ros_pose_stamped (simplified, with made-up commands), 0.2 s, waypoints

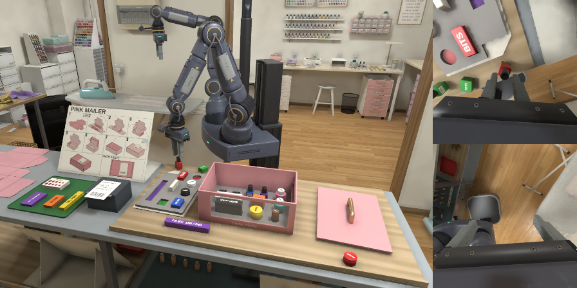R 345 -344 433, 0 0 -100, 0 -100 0, 110. L 350 209 82, 0 0 -100, 52 -86 0, 28. Base. Camera 520 1418 655, -25 -88 -40, -96 27 0
right_pose: {position: {x: 0.3451, y: -0.3438, z: 0.4329}, orientation: {x: -1.000, y: 0.001, z: 0.001, w: 0.001}}
right_gripper: {position: 0.1100}
left_pose: {position: {x: 0.3496, y: 0.2088, z: 0.0819}, orientation: {x: -0.963, y: -0.268, z: 0.000, w: 0.002}}
left_gripper: {position: 0.0284}
base: {forward: 0.0000, left: 0.0000, turn_left: 0.000}

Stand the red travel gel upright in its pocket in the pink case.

right_pose: {position: {x: 0.3450, y: -0.3438, z: 0.4330}, orientation: {x: -1.000, y: 0.001, z: 0.000, w: 0.001}}
left_pose: {position: {x: 0.3494, y: 0.2088, z: 0.0663}, orientation: {x: -0.963, y: -0.269, z: 0.000, w: 0.001}}
base: {forward: 0.0001, left: 0.0000, turn_left: 0.000}
